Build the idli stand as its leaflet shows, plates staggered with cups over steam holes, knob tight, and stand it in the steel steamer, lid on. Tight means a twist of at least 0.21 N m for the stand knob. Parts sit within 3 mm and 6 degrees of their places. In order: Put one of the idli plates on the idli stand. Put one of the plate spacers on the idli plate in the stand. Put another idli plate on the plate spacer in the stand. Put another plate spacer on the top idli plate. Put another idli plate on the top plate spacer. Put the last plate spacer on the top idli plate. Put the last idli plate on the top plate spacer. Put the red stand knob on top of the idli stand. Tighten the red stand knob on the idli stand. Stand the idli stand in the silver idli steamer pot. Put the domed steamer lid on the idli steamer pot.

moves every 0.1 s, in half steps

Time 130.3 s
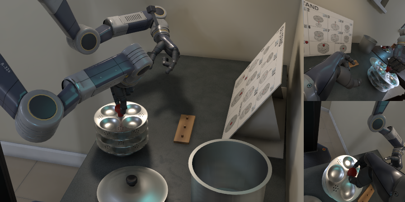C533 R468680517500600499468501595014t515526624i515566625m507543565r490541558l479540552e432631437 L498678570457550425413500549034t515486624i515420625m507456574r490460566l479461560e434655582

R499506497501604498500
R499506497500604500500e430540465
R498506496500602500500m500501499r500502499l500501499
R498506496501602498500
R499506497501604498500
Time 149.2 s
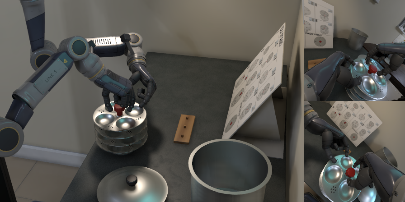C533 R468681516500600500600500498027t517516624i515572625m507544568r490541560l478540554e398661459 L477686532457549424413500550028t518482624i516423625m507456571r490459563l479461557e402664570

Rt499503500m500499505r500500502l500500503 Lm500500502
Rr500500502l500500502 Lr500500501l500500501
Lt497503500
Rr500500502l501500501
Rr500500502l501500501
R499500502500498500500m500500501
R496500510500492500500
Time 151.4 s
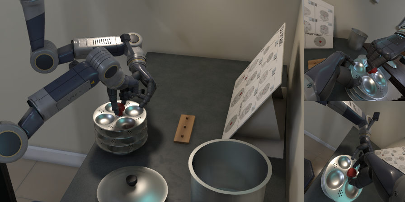C533 R468681519500600500533500594020t515522624i515571625m507543574r490540566l479539560e406655446 L477686532457549424413501550030t518484624i515422625m507456573r490459565l478461559e402664570

Rt500499500i500496500
hold
Ri500496500
Ri500496500
hold
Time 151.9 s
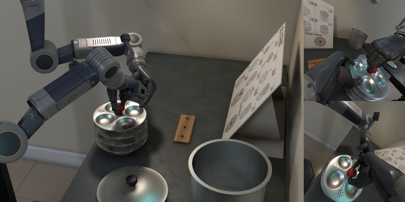C533 R468681519500600500533500594019t515521624i516567625m507543574r490540566l479539560e406655446 L477686532457549424413501550030t518484624i515422625m507456573r490459565l478461559e402664570

Ri500496500
Rt500507499i500495499m500500499
Rt501518496i502485495m500500497r500500498l500501498
Rt501520495i503483494r500500497l501500497
Rt501520495i503481494m500500497l501501497
Rt501520495m500500497r500500497l501501497
Rm500500497r500500497
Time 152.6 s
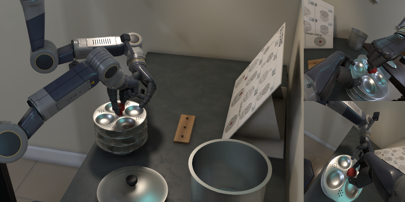C533 R468681519500600500533500594015t515524624i515564625m507543570r490540562l479540556e406655446 L477686532457549424413501550030t518484624i515422625m507456573r490459565l478461559e402664570

Rt501521495i503480493m500500497l500500498
Rt502522494m500500497r500500497l500500498
R498500499500504500500i504479492m500500497l500500498
R498500499500516500500t502523494m500500497r500501497l500501498
R498500499498530499500t502523493i504478491m500500497l500501498
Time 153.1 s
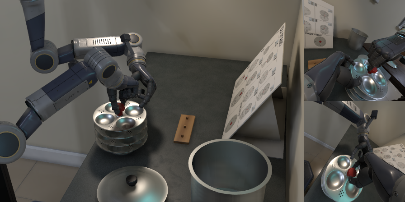C533 R468681518500600500541500591014t514524624i516564625m507544565r490540558l479541553e405655447 L477686532457549424413501550030t518484624i515422625m507456573r490459565l478461559e402664570

R498502499498542499500t503524493
R498502499500548500500i503477491m500501498r499501499l500501499
R501502498500550500500t507526492i503476490l500501499e472514518
R502502497500550500500t511526492r499501499
R500500496498548499500r500502499
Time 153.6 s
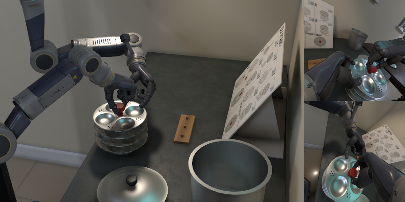C533 R467681519500600500573500568014t506525623i516563625m507544563r490542556l478542551e397660452 L477686532457549424413501550031t518484624i515421625m507456573r490459565l478461559e402664570

R502500494498544499500t516527492i504477491m500501500
R502500494498536499500
R500500496500530500500
R499502497500526500500t517526492i499476490
R498502499498520499500t518526491
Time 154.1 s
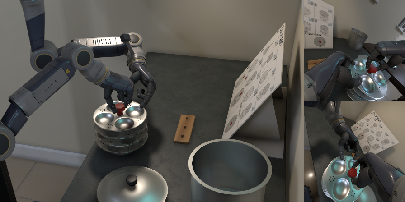C533 R468681518500600500591500541014t508525624i515563625m507545563r490543556l478542551e394661456 L477686532457549424413501550031t518484624i516421625m507456573r490459565l478461559e402664570

R499500497t520527491i500477490
Ri504478492
Li499499500m499500501r500500501l501500501
Rt501524492i504480492 Lt499501500
Rt493513496i502489495 Lm500500501
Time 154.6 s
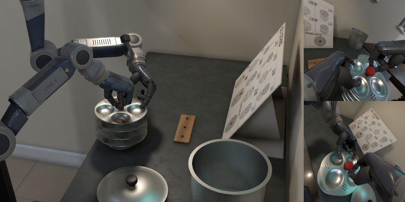C533 R468681518500600499592500538000t526541620i518548620m507545563r490543556l478542551e394661456 L477687532457550425413500550033t515486624i515420625m506456574r490459565l479461559e402664570

Ri502488495
Rt490489504i496513505m500499502r500499502l500499502
Ri498507504m499498511r500497510l501497509
Rt493491503i498509503
R498500499t498489501i499514501
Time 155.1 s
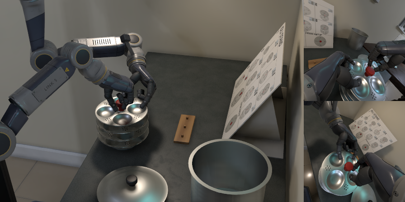C533 R468681518500600499592500538004t515531624i516558625m506543573r490540565l479539559e394661456 L477687533457550424413500549033t515486624i515420625m506456574r490459566l479461560e402664570

Rt500483500i499524500
Rt500483500i499522500m500500501
Rt500489500i500512500
Ri500503500
hold
hold
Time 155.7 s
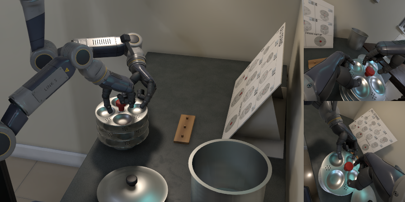C533 R468681518500600499592500538034t515513624i515581626m506543574r490540566l479539560e394661456 L477687533457550424413500549033t515486624i515420625m506456574r490459566l479461559e402664570

hold
R498498503500504500500 L499494502
R499498509500508500500 L501486503
R499500513500514500500 L506482513
R498500518500518500500 L515482529
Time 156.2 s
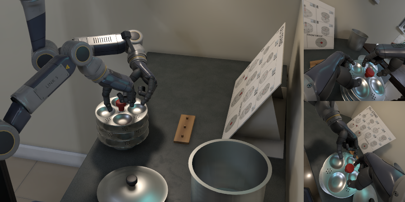C533 R468681520500600499594500533034t515513624i515581626m506543574r490540566l479539560e396661457 L478685534457550424413500549033t515486624i515420625m506456574r490459566l479461560e403664570

R499498521501520498500 L523484543
R499498521501520498500 L526490552
R498498518500516500500 L523492546
R499498513500512500500 L516492531
R498498506 L506496516
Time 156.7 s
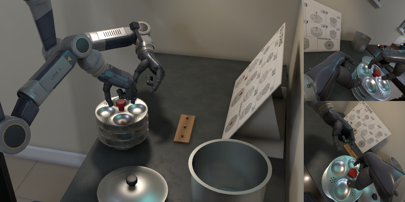C533 R468681525500600500599500517034t515513624i515581626m506543574r490540566l479539560e402659459 L485682546457549424413500549033t515486624i515420625m506456574r490459566l479461560e413663571

L501498506
R497500498500500500500
hold
hold
hold
R498498499500512500500 L495500497
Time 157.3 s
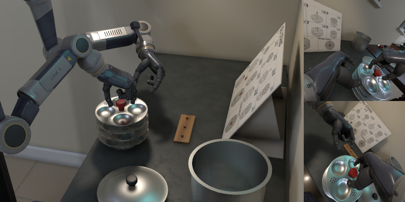C533 R468681525500600500599500515034t515513624i515581626m506543574r490540566l479539560e402659459 L485682546457550424413500549033t515486624i515420625m506456574r490459566l479461560e413663571

R498498499500524500500 L490502496
R498498499500532500500 L487504494
R498498496500534500500t500505500i500496500 L484506492
R498500496500536500500i500495500 L484506492
R497500498500536500500i500495500 L484504492
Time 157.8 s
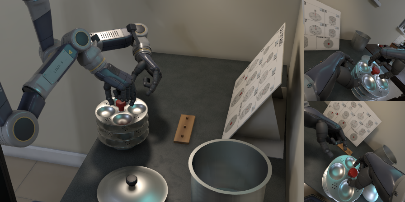C533 R468681525500600500599500484028t515517624i515577626m506543574r490540566l479539560e406658463 L481683544457550424413500549033t515486624i515420625m506456574r490459566l479461560e410663571

R499498497500532500500t500506499i500494499m500500499l500500499e525490516 L484504492
R499498497500528500500t500502500i500496500m500501500l500500499 L484504492
R498498499498516499500t500504500i500495500m500501500l501500500 L485504490
Ri500496500m500500501l500500501 L488504490503500499500
R497500498500500500500t500504500i500495500 L491502492
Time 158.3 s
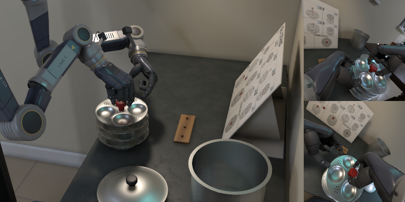C533 R468681524500600499595500468020t515522624i515570625m506544574r490540566l479539560e410657466 L478685542457551425413500549033t515486624i515420625m506456574r490459566l479461560e406664570

Rt500504500i500495500 L493502493500500500500
Rt500504500i500496500 L494502491
Rt500499500i500495500 L495504492
Rt500505499i500494499m500500499l500500499 L496504495
Rt501516496i502485495m500500497r500500498l501500497 L496504495
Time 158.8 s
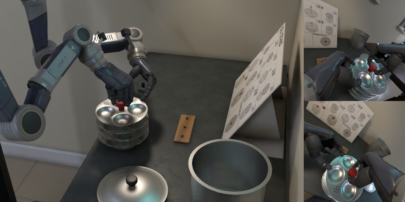C533 R468681524500600500595500468017t515523624i515567626m506543574r490540566l478539560e410657466 L477686541457550425413500549033t515486624i515420625m506456574r490459566l479461560e404664570

R498498499t502526492i504476491r500500497 L495504497
Rt502527491i504476490m500500497r500500497 L497504498
Rt502527491i503475490m500500497r500500497l501500497 L497506498
Rm500500497r500500497 L497508498
Rm500500497 Lt498501501
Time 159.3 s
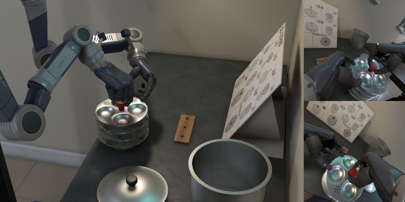C533 R468681524500600500595500468014t515525624i515565625m506544569r490540561l479539555e410657466 L477686541458550425413501549033t517486624i516420625m506456574r490459566l479461560e404664570

Rm500500497r500500497l500500498 Lt497501501
hold
Rm500500497r500501497l500500498 Lt495501500i498499500
L495508497
Rm500500497l500501499
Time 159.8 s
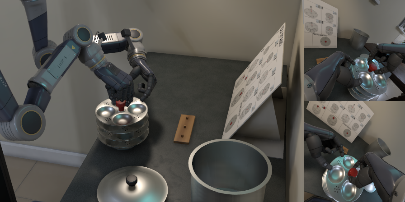C533 R468681524500600500595500468014t515525624i515565625m506544565r490540558l479539553e410657466 L477686541458550424413501549033t517486625i516421625m506456574r490459566l479461560e404664570

R499498497500498500500t503529490i505473489m500501498r500501499l500501499
R499498497500488500500t503530489i505472488 Lt494501499
R499498497500474500500t503531489m500501499r499501499l500501499 Li498498500
R498500499501462498500r499501499 Lt493501499
R496500502501454498500 Li498498500
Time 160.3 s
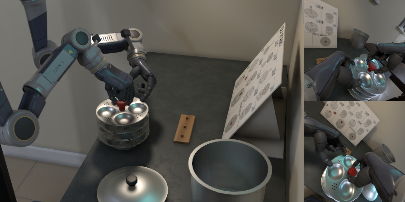C533 R468681524500600500599500489014t521526624i520565625m506545563r490542556l478541551e407658463 L477686541458550424413501549034t517488624i515421625m506456574r490459566l479461560e404664570

R498500503500448500500
R497500505500444500500t496529489i501471487r500501499l500501500e478506472 Lt493499500
R495500504502444501500 Li498497500
R496500502502444501500
R496500502500450500500t492528490 Lt492498499i497497500
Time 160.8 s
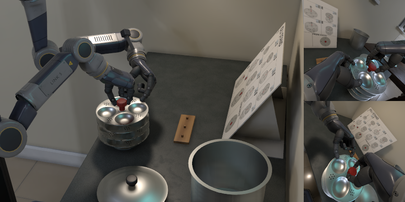C533 R469681524500600499593500537012t525528624i515566625m506545563r490543556l478542551e401659457 L477686541458550424413501549035t516488625i515421625m506456574r490459566l479461560e404664570

R495500504500460500500
R495500504502476501500t489527490 Lt492497499
R495500504502490501500 Lt492497499i498496500
Rt488527489i506470487
Lt492497499
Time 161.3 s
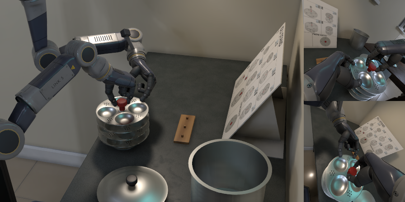C533 R469681524501600500587500550012t523528624i515566625m506545563r490543556l478542551e400659455 L477686541458550424413501549034t516488624i515421625m506456574r490459566l479461560e404664570

R496500502500494500500t488527490i506469487 Lt492497499
R496500502500482500500 Lt491497499
R496500502499468502500t488527490 Lt491497499i498496499
R496500502499454502500 Lt491497499
R496500502499442502500t490527489i506468486
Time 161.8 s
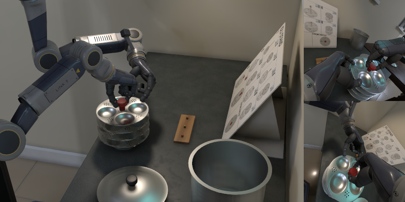C533 R468681525500600499571500571013t518527624i515566625m506545563r490543556l478542551e402658452 L477686541457550424413501549034t516487624i515420625m506456574r490459566l479461560e404664570

R497500501502436501500
R497500501502434501500 Lt491497500i499496501
R501500498500440500500e547470475 Lt490497500
R504500498500450500500t502528490i504475489 Lt490499500
R503500499500470500500t510513496i501495499 Lt492498499i501503500
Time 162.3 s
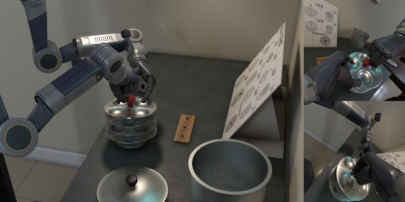C533 R468681525500600500525500597000t508550616i520537614m506545563r490543556l478542551e412652446 L477687541457550425413500549036t514487625i514416625m506456574r490459566l479461560e404664570

Ri500499502
Rt506480508i496519511m500499512r500498510l501497509 Li501503500
Ri496518510 Lt493497499
R498500499t506478507i497515509l501498507
Ri498511507r500500503
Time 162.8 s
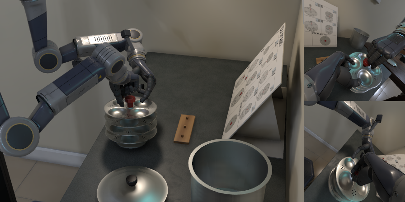C533 R468681525500600500524500597000t513532624i517552625m506544574r490541565l479539560e413651446 L477687541457550425413500550033t514486624i515420625m506456574r490459566l479461560e404664570

Rt505492502i499503502 L498500499500500500500
Rt502513497i502487495m500500498r500500499l500500499 Lt493499499
Rt502527491i504476488m500500497r500500497l500500497
Rt503531487i505474484m500500497l501500497 Lt495501499
Ri505477486m500500497r500500497l501501497 L499502502
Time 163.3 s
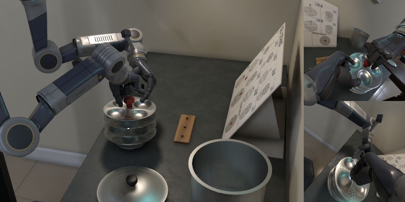C533 R468681525500600500524500597000t514537623i518545623m506544571r490540563l479539557e413651446 L477686540457550425413499549032t513484624i515420625m506456574r490459566l479461560e404664570

Rt504523490i504480488m500500497r500500497l501501497
Rt504514494i503488493m500500497 Lt495502500
Rt501498502i499508503m500500504r500500504l500499504 Lt495502500
Rt501500502i500508503 Lt496502500
Rt500500501 Lt496502500
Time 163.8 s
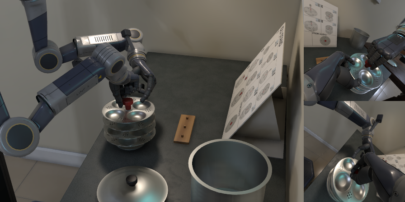C533 R468681525500600500524500597000t514536624i517551625m506544573r490540565l479539559e413651446 L477686540457550425413499549033t514486624i515420625m506456574r490459566l479461560e404664570

Rt501492500i498518501
R496500502t501483500i498522500 Lt496502500
R494500501t500476500i498524500
R494498501t500480500i499520499 L497500498t496502500
R496498500i500511500
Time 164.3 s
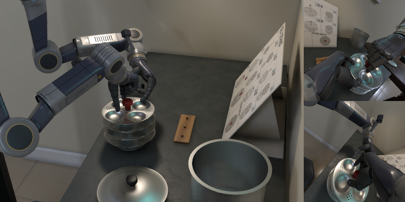C533 R467681525500600500524500597035t514513624i515581626m506544574r490540566l479539560e413652446 L477686540457550425413499549033t514486624i515420625m506456574r490459566l479461560e404664570

L498500496
R497500501t500499500i500501500 L499500494t501501500
L497498493t504499500
Rt501501500 L497498493
hold
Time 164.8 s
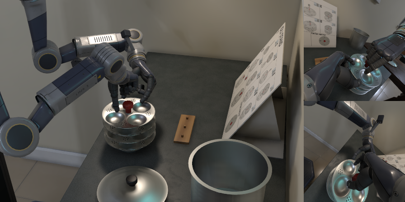C533 R467681525500600500524500597038t515510624i515583626m506544574r490540566l479539560e413652446 L477686539457550425413499550034t514487624i515420625m506456574r490459566l479461560e404664570

Ri500499500 L498496496
hold
L498494499
L497492501
L497488501
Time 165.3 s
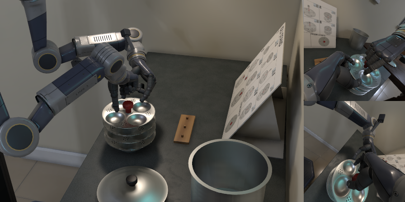C533 R467681525500600500524500597038t515511624i515583626m506544574r490540566l479539560e413652446 L477685539457550425413500550034t515487624i515420625m506456574r490459566l479461560e403664570

L497488501
R498498499 L500490500
R502498497 L504494500
R508500495 L509498501
R514500492 L513502501
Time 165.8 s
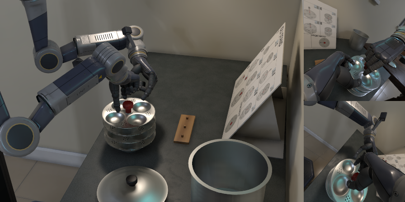C533 R468681525500600500524500597038t515511624i515583626m506544574r490540566l479539560e413651446 L478683539457550425413499550034t515487624i515420625m506456574r490459566l479461560e405664570

R517500492 L516502501
R518500490 L516502501499500497500
R515500491 L514502500
R510498495 L512502500
R507498497500510500500
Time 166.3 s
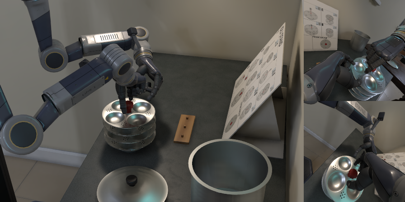C533 R473681523500600500524500597038t515511624i515583626m506544574r490540566l479539560e416650446 L483684539457550425413501550034t515487624i515420625m506456574r490459566l479461560e409663570

R501500498500534500500 L500500500
R498500499500560500500
R498500499501584498500
R498498499501598498500
R498498499500604500500
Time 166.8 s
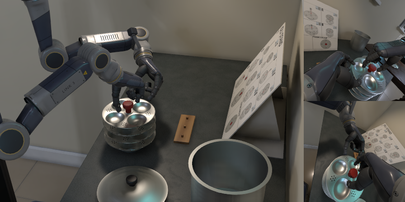C533 R473681522500600500581500558038t515511624i515583626m506544574r490540566l479539560e405657451 L483684539457550425413501550034t515487624i515420625m506456574r490459566l479461560e409663570

R500498500498604499500
R500500500498600499500e520500539
R498498499499588497500
R499496497499572497500
R498498499498548499500
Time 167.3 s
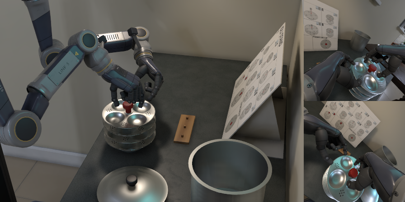C533 R474681522501600500598499482038t515511624i515583626m506544574r490540566l479539560e408657462 L483684539457550425413501550034t515487624i515420625m506456574r490459566l479461560e409663570

R498498499500522500500
R497500501500506500500
L498498499
hold
R498498496500498500500t500505501i500496500
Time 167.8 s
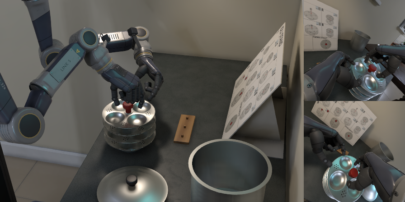C533 R474681522501600500597499477038t515511624i515582626m506544574r490540566l479539560e410657464 L483684539457550425413501550034t515487624i515420625m506456574r490459566l479461560e409663570

R498498496500494500500
R498500496500490500500t500505500i500495500
R496500495500490500500t500503500i500495500
R496500495500492500500t500499500i500499500
Rt500505499i500494499l500501499
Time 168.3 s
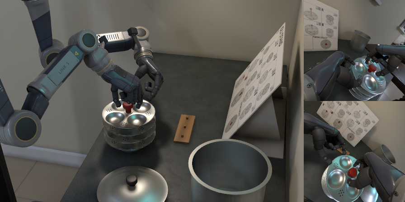C533 R474681521500600500599500484029t515516625i515576626m506544574r490540566l479539560e408657462 L483684539457550425413501550034t515487624i515420625m506456574r490459566l479461560e409663570

R498498499500498500500t500502500i500499500l500501500
Rt500505499i500495499
Rt500501500i500498500
Rt500504500i500495500
hold
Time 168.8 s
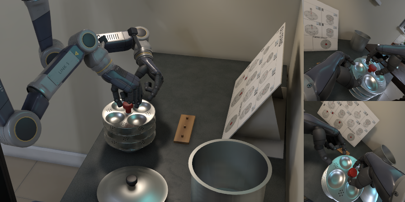C533 R474681521500600500599500484021t516521624i515571625m506544574r490541566l479540560e408657462 L483684539457550425413501550034t515487624i515420625m506456574r490459566l479461560e409663570

Rt500504500i500496500
Rt500504500i500495500
Rt499499500
Ri500496500
Rt500507499i500494499
Rt501518496i502484495m500500498r500500498l500500498
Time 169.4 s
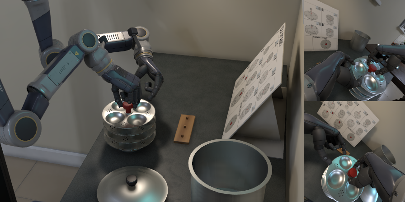C533 R474681521500600500599500484017t515523624i515565626m506544574r490541566l479540560e408657462 L483684539457550425413501550034t515487624i515420625m506456574r490459566l479461560e409663570

Rt502528491i504476490m500500497r500500497
Rt503529491i505474489m500500497l501500497
Rt503529491i505473489m500500497r500500497
Rt502528491m500500497r500500497l501501498
Rm500500497l500500498
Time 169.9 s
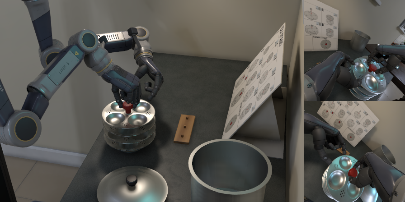C533 R474681521500600500599500484014t512525624i515564625m507544569r490540562l479540556e408657462 L483684539457550425413501550034t515487624i515420625m506456574r490459566l479461560e409663570

Rt507528490i505474489m500500497r500500497l500500498 L498500496
L497502493
Rm500500497r500501497l500501498 L495504492
L495506492
Rt504527491i500473489m500500497r500501498l500501498 L496508495
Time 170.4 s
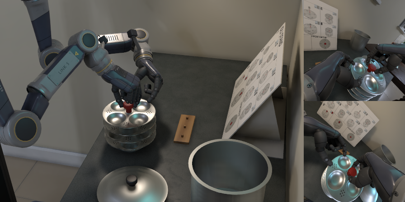C533 R474681521500600500599500484014t515526624i520565625m507544565r490541558l479541553e408657462 L483685538457550425413501550034t515487624i515420625m506456574r490459566l479461560e409663570

L498508499
L498506499
Rt504527491i498472488m500501499r499501499l500501499 L498506499
hold
Lt497499500
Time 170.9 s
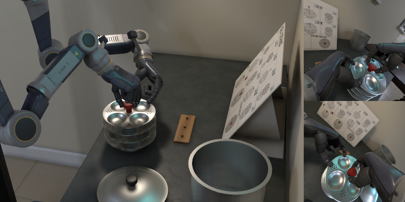C533 R474681521501600500599499484014t515526624i519565626m507545563r490542556l478542551e408657462 L483686538457550425413501550034t518487624i516421625m506456574r490459566l479461560e409663570

Rt507527491i501473489r500501499 Lt496499500
L497504501502498501500t495499500
hold
Ri505474490 Lt494500500i498498500
R498500496500500500500t508529490i505472488 Lt494501500
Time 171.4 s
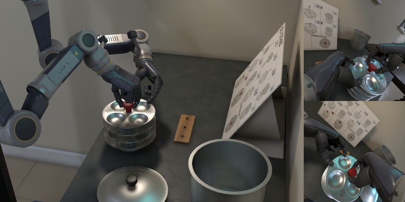C533 R474681521500600500599500485014t516526624i519565626m507545563r490543556l478542551e408657462 L483686538457550425413500549032t517486624i516421626m506456574r490459566l479461560e409663570

R498500499500492500500t507530489i503471487 L498506499t494501500
R499500502500480500500 Lt494501500
R498500499500468500500
R498500499500458500500 Lt493501499
R498500499500452500500e483502475 Li498497499
